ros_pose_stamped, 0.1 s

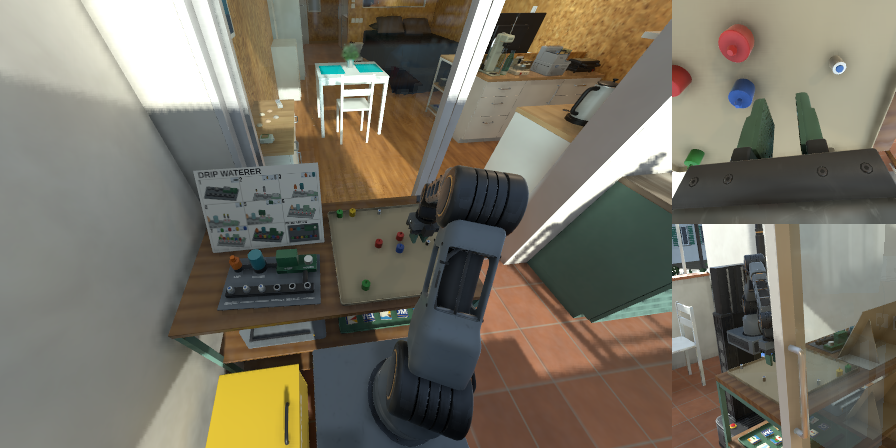R 493 -198 75, 0 0 -100, -1 -100 0, 26. Base. Head -7 47. Camera 19 156 693, 68 -8 -73, -12 -99 0
pose: {position: {x: 0.4931, y: -0.1976, z: 0.0749}, orientation: {x: -1.000, y: 0.004, z: -0.002, w: 0.001}}
gripper: {position: 0.0256}
base: {forward: 0.0000, left: 0.0000, turn_left: 0.000}
head: {pan: -0.123, tilt: 0.819}

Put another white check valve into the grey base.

pose: {position: {x: 0.5020, y: -0.2389, z: 0.0688}, orientation: {x: -1.000, y: 0.003, z: -0.002, w: -0.003}}
base: {forward: -0.0001, left: 0.0000, turn_left: 0.000}
